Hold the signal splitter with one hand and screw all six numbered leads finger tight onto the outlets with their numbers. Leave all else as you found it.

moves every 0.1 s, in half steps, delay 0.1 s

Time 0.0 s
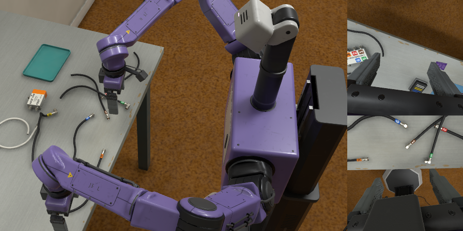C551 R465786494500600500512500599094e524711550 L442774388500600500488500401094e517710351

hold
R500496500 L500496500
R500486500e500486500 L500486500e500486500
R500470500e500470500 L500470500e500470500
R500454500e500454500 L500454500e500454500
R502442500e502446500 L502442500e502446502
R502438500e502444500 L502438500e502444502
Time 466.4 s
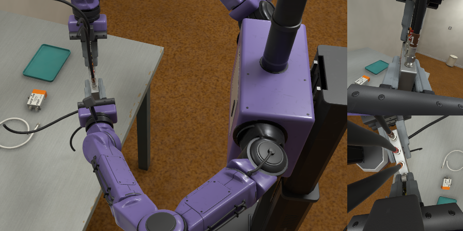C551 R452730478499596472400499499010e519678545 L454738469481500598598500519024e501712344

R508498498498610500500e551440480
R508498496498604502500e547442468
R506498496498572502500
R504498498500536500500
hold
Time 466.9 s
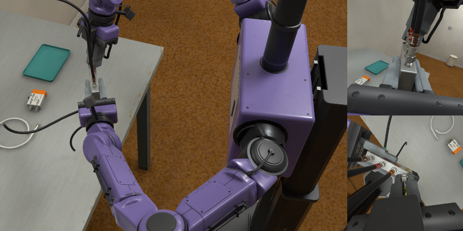C551 R454730477478596481430498572010e530665540 L454738469481500598598501519024e501712344

hold
hold
hold
R500498500500462500510
R498500502500426498507
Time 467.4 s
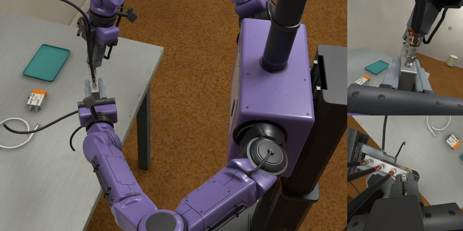C551 R453730477478596482432499573010e530665540 L454738469481500598598500519024e501712344

R494500504500398498500
R492502506500390498500
R492500502500388498500e444562506
R494500500500390498500e444560490
R494500496500390498500
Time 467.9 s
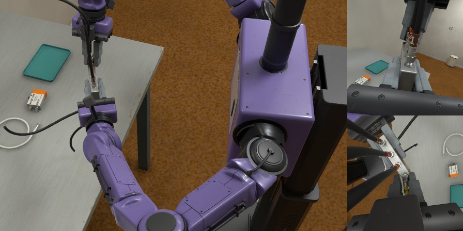C551 R452730478496596473401500513017e521676545 L453738469480500598598500520024e501712344

R494500496500390500500
R496500496500390500500
R496502496500390500500
R498502494500390498500
R498500494500396498500e463532436
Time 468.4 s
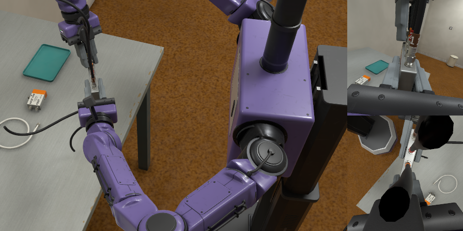C551 R451730477518596479424500435017e510686536 L454738469481500598598500519024e502712344

R498500496500426500500
hold
hold
hold
R502498500502500500500
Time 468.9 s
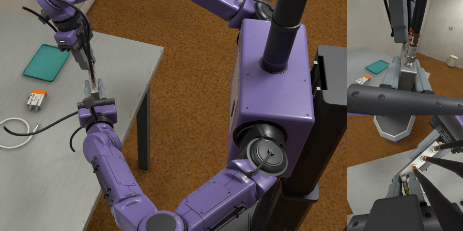C551 R450730477527596490464500407017e505690528 L454738469481500598598500519024e502712344

hold
R500500498
hold
hold
hold
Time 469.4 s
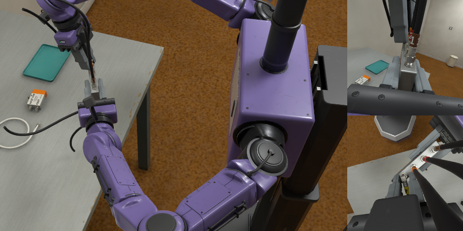C551 R450730476527596491464501407017e505690527 L454738469481500598598500519024e502712344

R504498504500538500483
R504498506500576502500
R506498506498602502500
R506498508498610502500e539472568
R508498506498610502500
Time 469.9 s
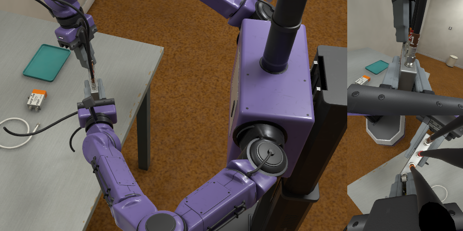C551 R451730477521596483434501425010e508687534 L453738469481500598598500519024e501712344

R508498504500610500500
R508498502500610500500
R508498500500610500500
R508498500498610502500e553450516
R508498500498610502500e552448502
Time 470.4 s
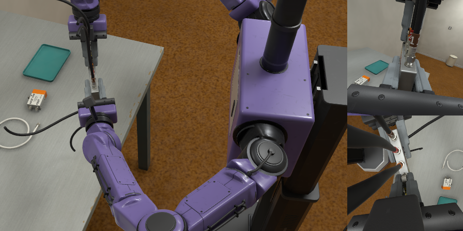C551 R452730478500596472400500499010e519678545 L454738469481500598598500519024e501712344

R508498498498610502500e551442484
R508498498500604500500e549440466
R506498496500572500500
R504498498500538500500
hold
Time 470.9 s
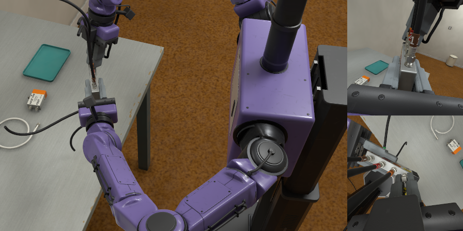C551 R454730477479596481428498570010e529666541 L454738469481500598598500519024e501712344

hold
hold
hold
R500498500500462498510
R498498502500424498506
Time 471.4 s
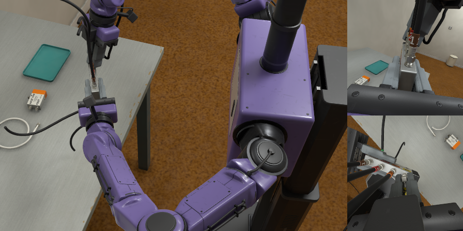C551 R453730478478596482432498574010e530665540 L454738469481500598598500519024e501712344

R494500504500396498500
R492502506500390498500
R492502502500390498500e444562506
R494500500500390498500e444558490
R494500496500388500500
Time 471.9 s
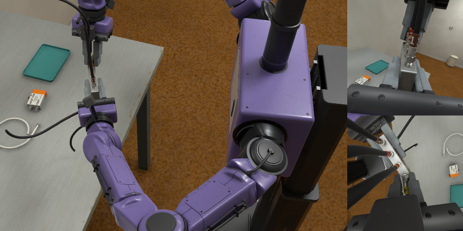C551 R452730478496596472401500513016e521676545 L453738469480500598598500520024e501712344

R494500498500388500500
R496500496500390500500
R496500496500390498500
R498500494500390498500e457536436
R498500494502396498500
